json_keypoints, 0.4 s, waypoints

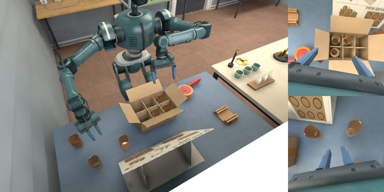R 577 -460 133, 34 15 -93, 39 -92 0, 32. L 462 -9 249, 42 -6 -91, -14 -99 0, 110. Base. Camera 1064 -393 891, -62 26 -74, 41 91 -2
{"right": {"points": [535.6, -477.3, 244.5, 566.7, -435.7, 133.2, 587.1, -483.6, 133.2]}, "left": {"points": [412.2, -1.4, 358.2, 453.2, -72.9, 249.5, 471.4, 55.8, 249.4]}, "base": [0.0, 0.0, 0.000]}

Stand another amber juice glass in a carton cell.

{"right": {"points": [535.1, -477.9, 244.3, 566.5, -436.3, 133.0, 586.9, -484.2, 133.1]}, "left": {"points": [412.1, -2.1, 358.3, 453.1, -73.5, 249.4, 471.3, 55.3, 249.6]}, "base": [2.1, -13.6, 0.141]}
